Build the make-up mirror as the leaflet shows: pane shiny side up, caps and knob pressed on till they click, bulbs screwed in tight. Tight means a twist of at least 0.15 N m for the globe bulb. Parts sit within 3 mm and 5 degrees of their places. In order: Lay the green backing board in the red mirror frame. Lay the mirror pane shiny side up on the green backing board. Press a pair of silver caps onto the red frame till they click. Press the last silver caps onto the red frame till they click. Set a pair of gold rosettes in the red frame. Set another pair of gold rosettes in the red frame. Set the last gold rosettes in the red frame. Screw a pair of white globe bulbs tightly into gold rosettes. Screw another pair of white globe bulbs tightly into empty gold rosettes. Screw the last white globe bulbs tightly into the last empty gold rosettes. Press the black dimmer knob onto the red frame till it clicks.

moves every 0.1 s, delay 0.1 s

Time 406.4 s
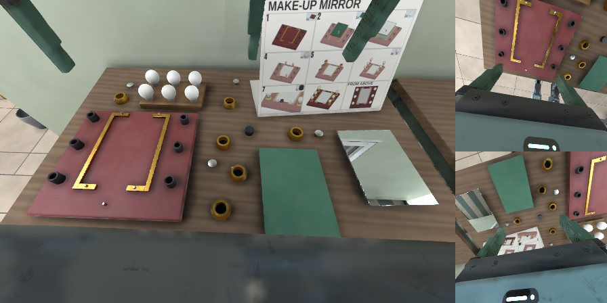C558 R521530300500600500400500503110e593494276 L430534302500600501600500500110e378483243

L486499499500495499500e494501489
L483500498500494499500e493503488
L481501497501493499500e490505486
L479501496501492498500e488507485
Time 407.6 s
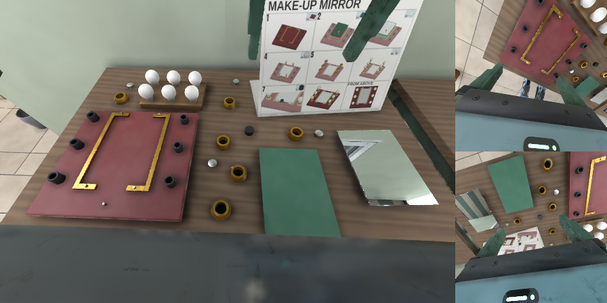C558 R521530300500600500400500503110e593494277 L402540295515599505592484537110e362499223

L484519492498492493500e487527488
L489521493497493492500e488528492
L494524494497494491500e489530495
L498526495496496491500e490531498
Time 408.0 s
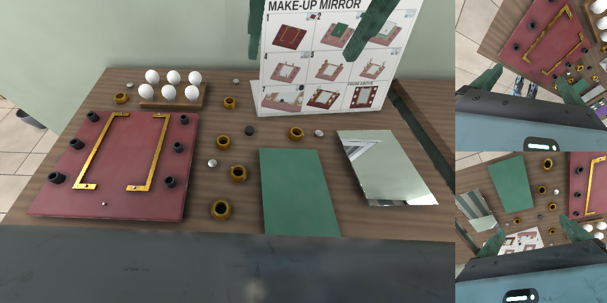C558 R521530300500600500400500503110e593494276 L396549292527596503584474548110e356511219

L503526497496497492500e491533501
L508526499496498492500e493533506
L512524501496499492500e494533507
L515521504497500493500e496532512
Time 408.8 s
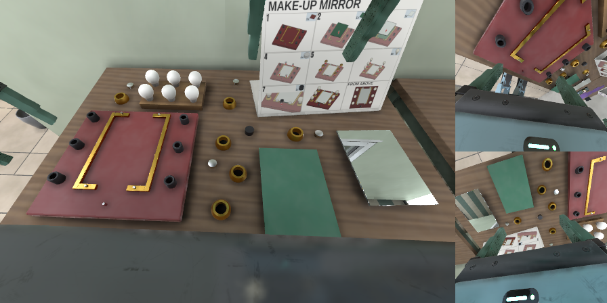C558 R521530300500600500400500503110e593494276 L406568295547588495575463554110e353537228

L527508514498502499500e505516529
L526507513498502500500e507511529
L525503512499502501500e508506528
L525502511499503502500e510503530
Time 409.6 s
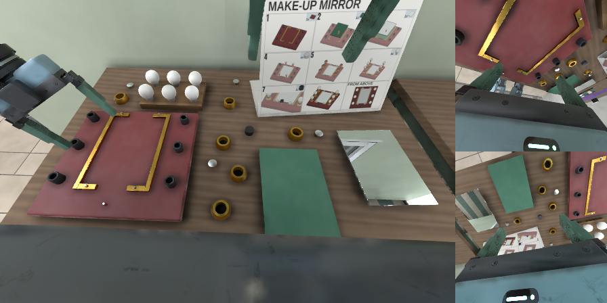C558 R521530301500600500400500503110e593494276 L428571305541590489581469549110e361540253

L518497509501502507500e512486523
L517496508501502508500e512484521
L515495508502501509500e513482520
L512495507503501509500e513481518
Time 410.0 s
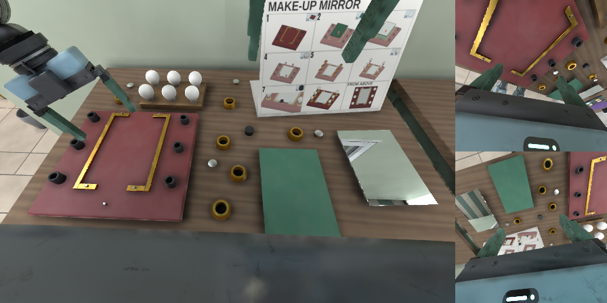C558 R521531301500600500400500503110e593494277 L436570309530595489586478547110e366534263

Re499502500 L510496506503501509500e512482515
L508495506503500509500e511482512
L506494506503500508500e512481511
L505495506503500508500e511481509
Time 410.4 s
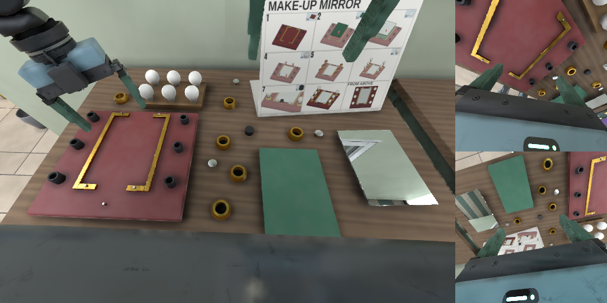C558 R521530300500600500400500503110e593494276 L439567312517598493588488546110e371525269

L504495505503499508500e509484507
L502495505503499507500e509485506
L501496504503499506500e508485504
L501496504502499505500e507486503
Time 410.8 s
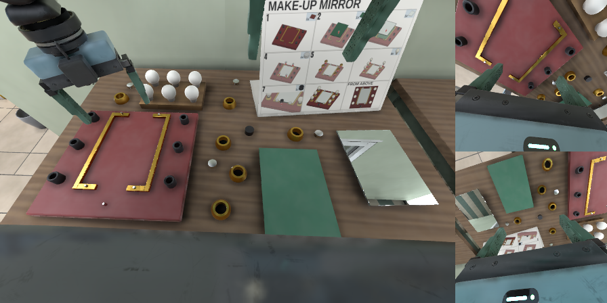C558 R521530300500600500400500503110e593494276 L440565314507600497588495546110e376518271

L500496503502499505500e506488502
L500497503502499504500e505491502
L500497502502500503500
L500498501501500502500
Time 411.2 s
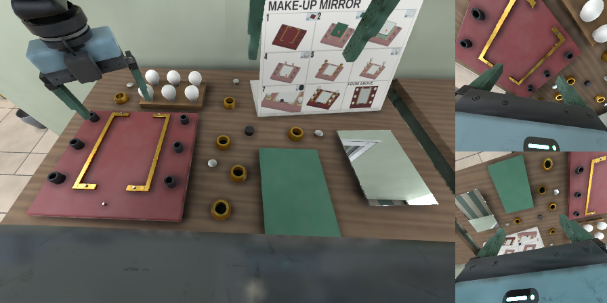C558 R521530301500600500400500503110e593494276 L441564315501600500588499547110e378515272

hold
hold
hold
Re500506504
Re499514509
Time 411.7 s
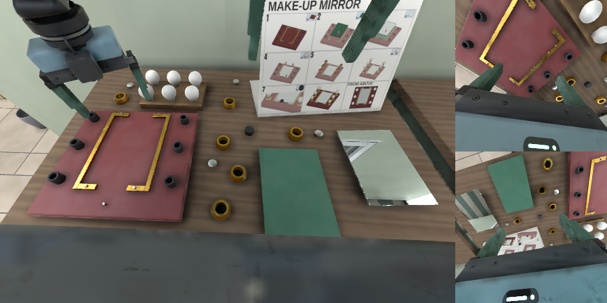C558 R521530301500600500400500503110e593495277 L441564315500600500588500547110e378514273

Re497518512 L500500501
Re498518511
hold
hold
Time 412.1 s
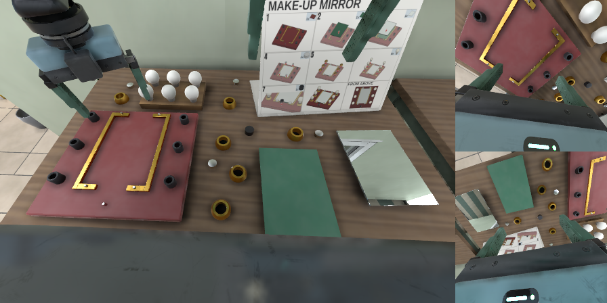C558 R521530300500600500400500503110e592501281 L441564315500600500588500547110e378514273

hold
B499501497
B496503488
B490506475
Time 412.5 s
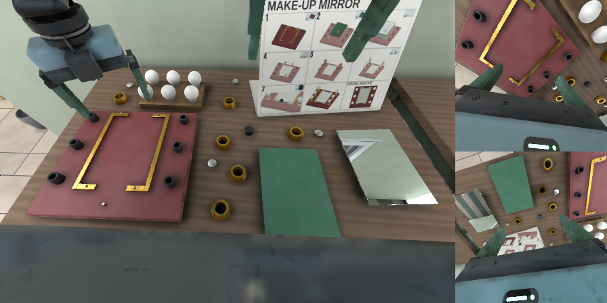C558 R521530300500600499400500503110e592501281 L441564315500600500588500547110e378514272

B485510460
B481513448
B477516438
B475518432
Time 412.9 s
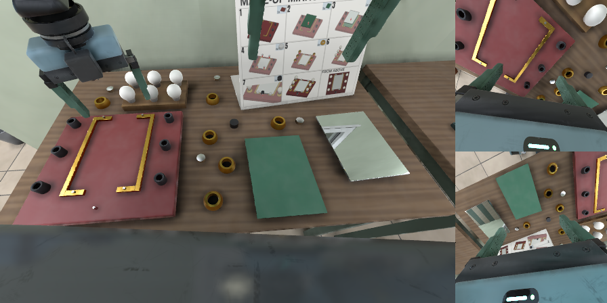C558 R521530300500600500400500503110e592501281 L441564315500600500588500547110e378514273

B473519427
B473519425
B474519427
B476518432
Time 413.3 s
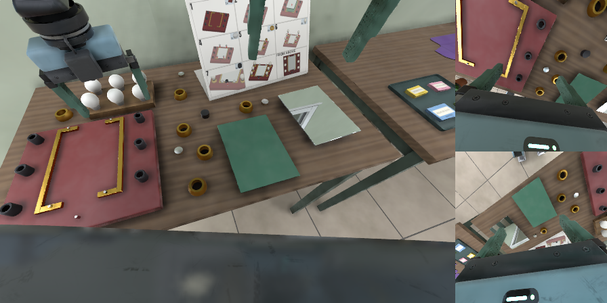C558 R521530300500600500400500503110e592501281 L441563315500600500588500547110e378514273

B478515440
L499500500 B482512451
B486509462
B491506476
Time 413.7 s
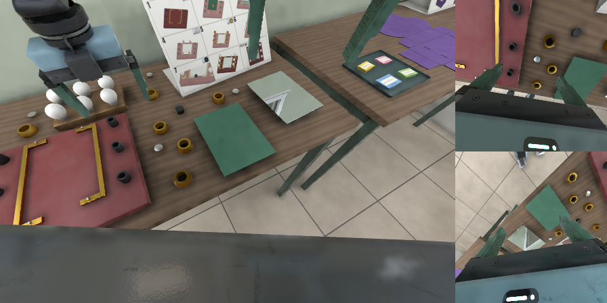C558 R521530300500600500400500503110e592501281 L440563315500600500588500547110e378514273

B497503490
hold
hold
hold
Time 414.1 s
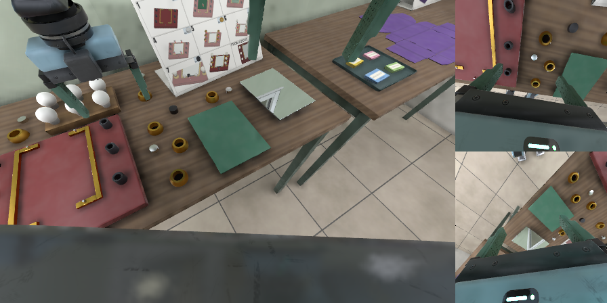C558 R521530300500600499400500503110e592501281 L440564315500600500588500547110e378514272

hold
hold
hold
hold
R499506499500509500460 L510503509500500500460
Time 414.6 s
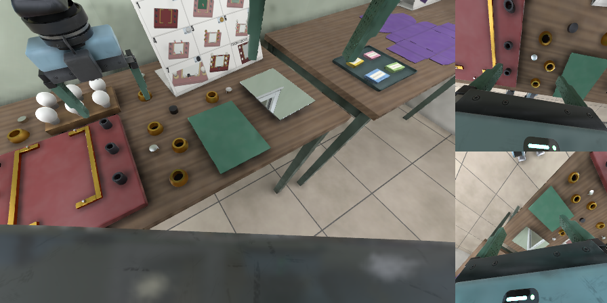C558 R521530300500600500400500503110e592501281 L440564315500600500588500547110e378514272

R498512499500520500460 L523507520499500500460
R497521499499533500460 L538513533499500499460
R497528499499544501460e505500498 L548517541499500499460
R495533498500550501460e506500497 L553521545499499499460
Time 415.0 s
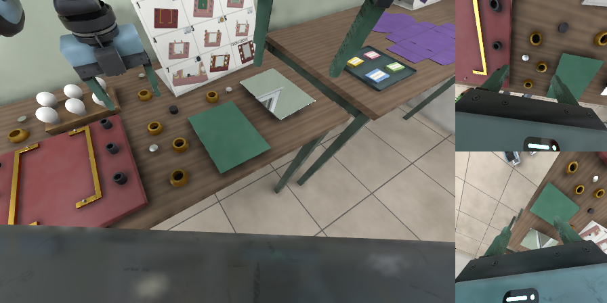C558 R520537300500600499408500539073e593502281 L452567326501600499588500547073e393515285

R495533497500551501500e504500498 L554524546499499499500
R495533497500550501500e503501499 L551528544499500499500
R495533498500551501500e503500499 L549532542500500499500
R495535498500551502500e501501500 L537535532500500499500
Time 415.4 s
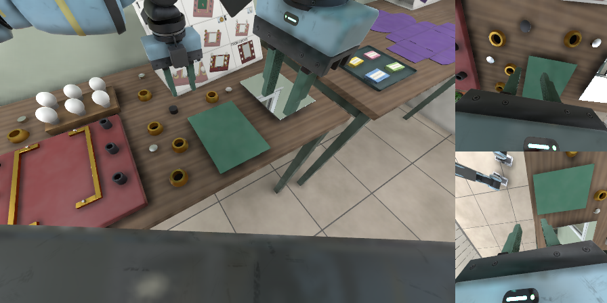C558 R518551299498600499459500591040e594502280 L474578345501600496588501548040e420522297

R495536498500551502500e499501501 L525534521
R494537497500551501500 L511527511
R494538497500551501500 L503518504
R495542498501550501500 L500508501
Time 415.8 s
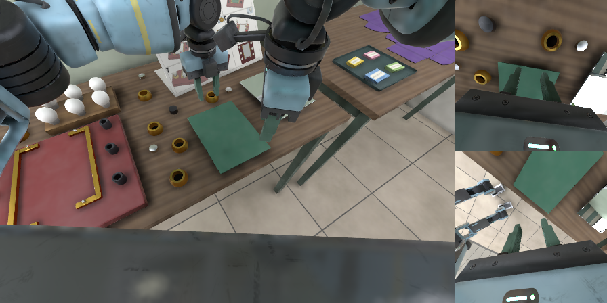C558 R516567298497600501534500594040e592503282 L483591353502600496588501548040e430530300

R496545498501548501500e489505507
R497543498501539501500e488505507 L500500500
R497538499501527501500
R499528500500514500500
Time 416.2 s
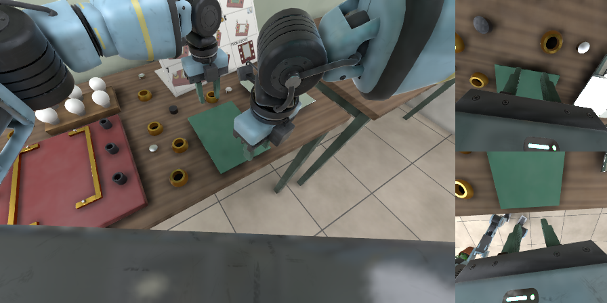C558 R514586297498600504583500556040e588506285 L483592353502600496588500548040e430530300

R500517500500505500500
R500508500
hold
R500500500
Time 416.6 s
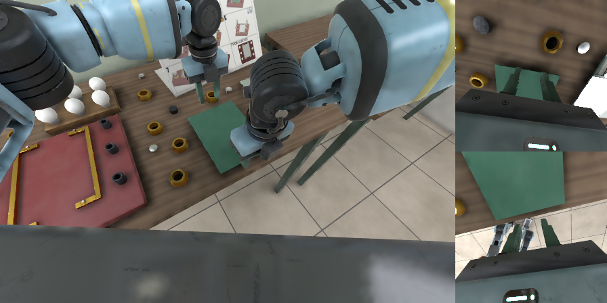C558 R514592297498600504587500548040e587508286 L483592353502600496588500548040e430530300

hold
hold
R499507502500499500500 L498507501500498500500
R497515503500498500500 L495515501500496500500
R497517503 L495518501500496499500
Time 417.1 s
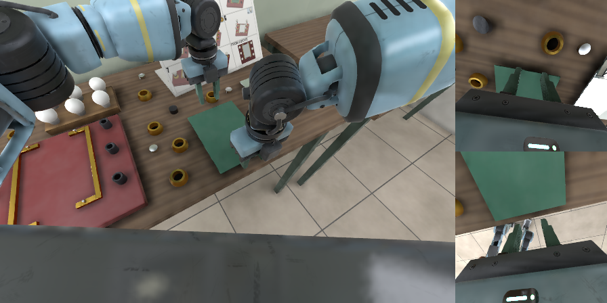C558 R513595297498600504587500550040e586510287 L482595353502600496586500551040e429532300

R498514502500499500500 L497515500
R499511501 L499511500500499500500
R499509501 L500509499e501501500
R499505502 L501506498
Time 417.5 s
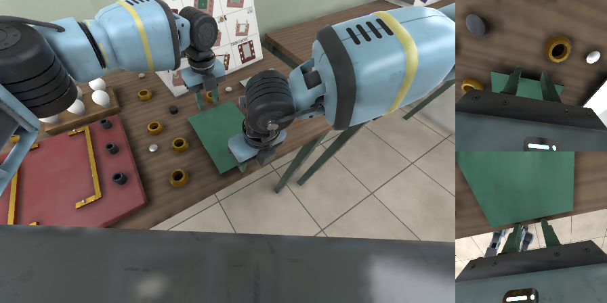C558 R513601298498600504586500551040e584513289 L481601353502600497585500553040e429534300

R498502503 L501502497
R497500504 L502500496
R497500504 L503499496
L504500496
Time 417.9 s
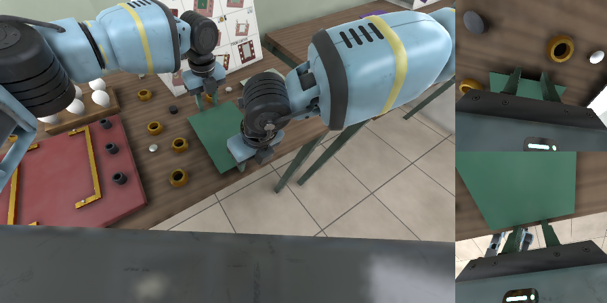C558 R512601299498600503586500551040e583514289 L481601353502600497585500553040e428534300

hold
hold
hold
R497500506 L505500494
R496499507 L505500493
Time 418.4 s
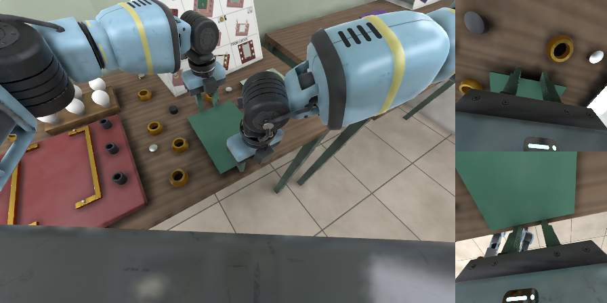C558 R512601299499600502586500551040e583514289 L481601353501600498585500553040e428533300

R494495507502501501500 L506497493498501499500
R492490506502502501500 L506492493498502499500
R488483503503505502500 L506485493497505499500
R484478501503507502500e490483497 L506481493497507498500
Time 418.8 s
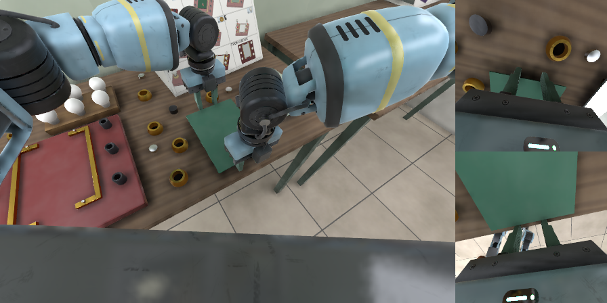C558 R510598298499600502588500548040e582512289 L481597353501600498587500550040e428532299

R481474500503509501500e486481497 L506479493497509498500
R478474500503510501500e484485498 L505478493497510499500
R477476500503511502500e484487498 L505479492497511499500
R478478500503511502500e483486497 L505481492497511499500
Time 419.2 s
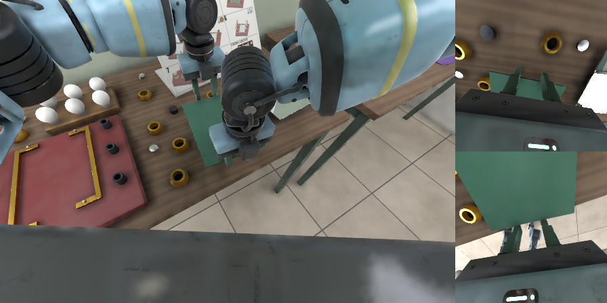C558 R503589295500600502594499535040e575506288 L481588353501600498593500538040e427527299

R479480501503510502500 L505483491497510499500
R481483502503509501500 L505486491497509499500
R483487503503508501500 L505491491497508499500
R487491505503506501500 L505495492497506500500
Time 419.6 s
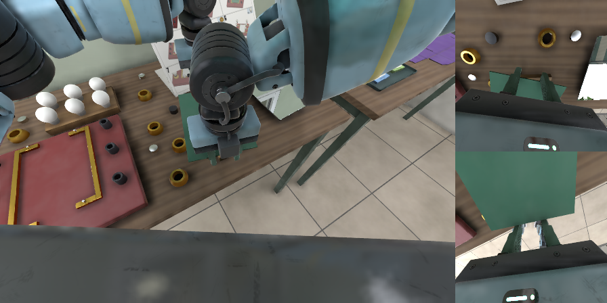C558 R495582292500600502597499523040e569502288 L481582353501600498597499525040e427525299

R491496506503504501500 L504499492497504500500
R495499507 L504502492497503499500
R497500508503501501500
R498499508
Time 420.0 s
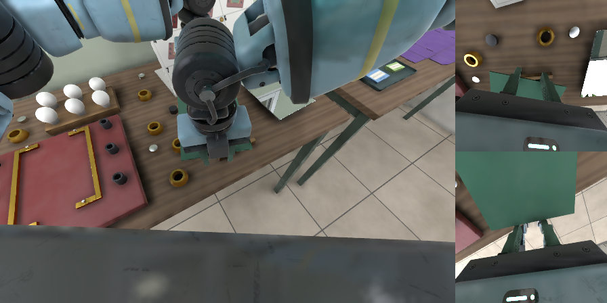C558 R493582291501600502598499519040e566502288 L481582352501600499598500522040e427525299

hold
hold
B500501503
B501505513
B503511528
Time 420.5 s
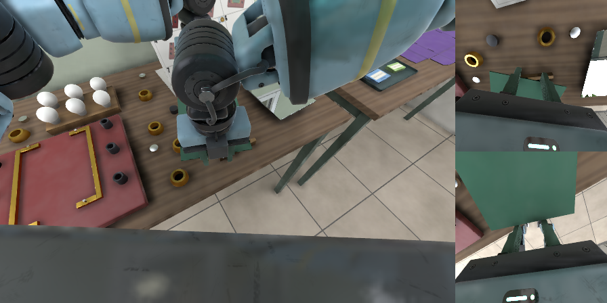C558 R493582291500600502598499519040e566502288 L480582352500600499598500522040e427525299

B504517542
B504522553
L503501492 B504526562
B504528570
